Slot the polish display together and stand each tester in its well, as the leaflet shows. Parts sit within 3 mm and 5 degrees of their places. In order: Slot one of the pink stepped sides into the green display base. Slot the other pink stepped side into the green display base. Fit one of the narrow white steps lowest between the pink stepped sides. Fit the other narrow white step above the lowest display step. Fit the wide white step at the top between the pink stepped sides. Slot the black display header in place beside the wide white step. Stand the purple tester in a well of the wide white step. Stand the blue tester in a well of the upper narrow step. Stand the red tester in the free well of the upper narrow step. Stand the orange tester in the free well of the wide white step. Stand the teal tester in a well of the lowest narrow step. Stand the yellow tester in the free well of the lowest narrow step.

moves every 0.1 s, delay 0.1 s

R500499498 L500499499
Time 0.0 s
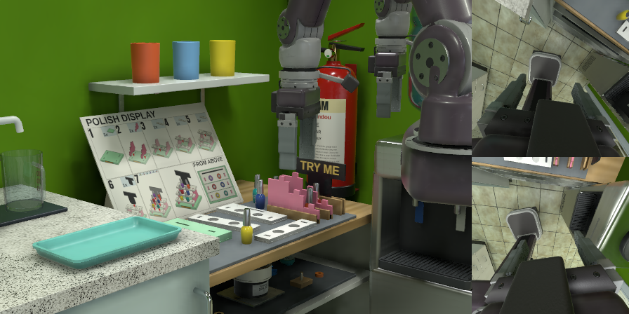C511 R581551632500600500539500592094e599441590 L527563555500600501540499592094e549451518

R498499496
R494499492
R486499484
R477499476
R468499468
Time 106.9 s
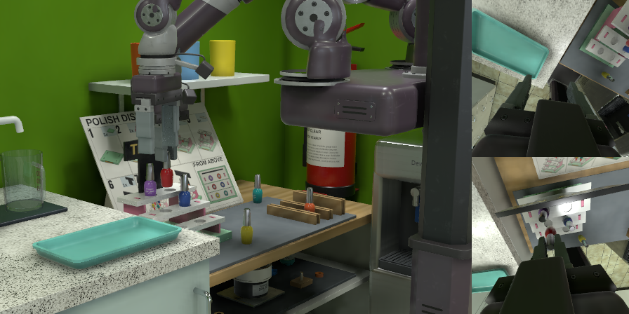C511 R461579618500600499563501577019e518484622 L465557560499600501540500592073e499439557

R500520498
R501510499
hold
hold
hold
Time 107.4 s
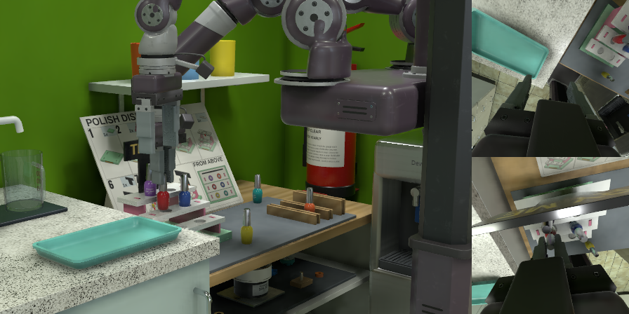C511 R460586617499600499563502577019e517488622 L465557560499600501540500592073e499439557

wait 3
R502498501
Re496497501
hold
hold
R501499500
hold
hold
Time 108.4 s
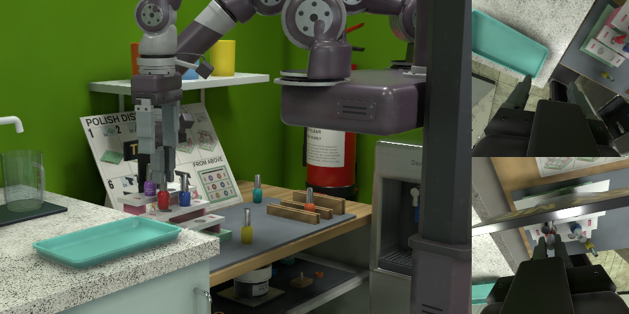C511 R460586617499600499563502577019e517488622 L465557560499600501540500592073e499439557

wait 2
R502496500499500500500
R502494501498499500500
R502496501498499497500
R503499501497499494500
R503503500498499495500
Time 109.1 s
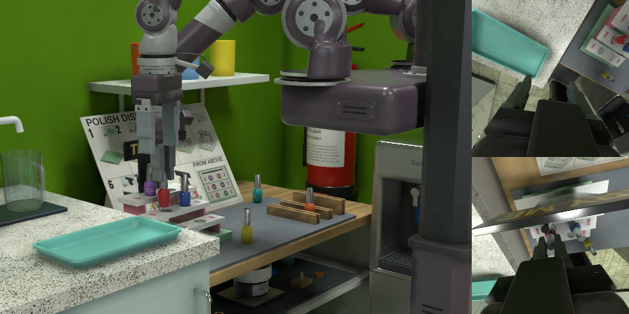C511 R461585617503600496563501578019e517489623 L465557560499600501540500592073e499439557

R502505500499499497500
hold
hold
hold
R502499501
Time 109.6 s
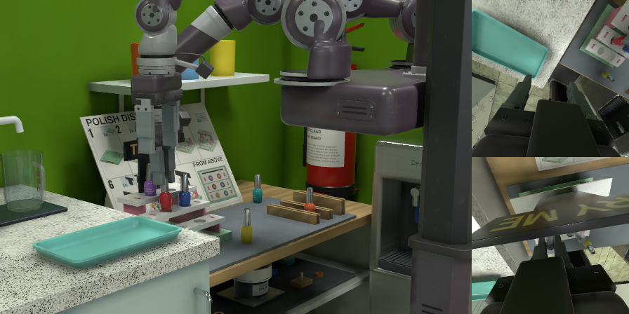C511 R461587617506600495562500579019e516492623 L465557560499600501540500592073e499439557

hold
hold
hold
R502500500
R502501500499500501500
R502503500
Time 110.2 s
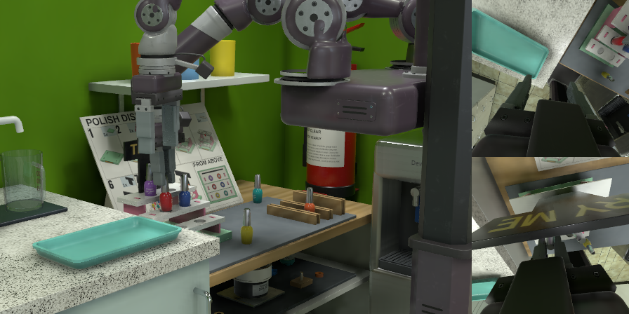C511 R461588617506600495562501579019e516492624 L465557560499600501540500592073e499439557

R501503500
R501504500
R501503500
R502504500
R502505500
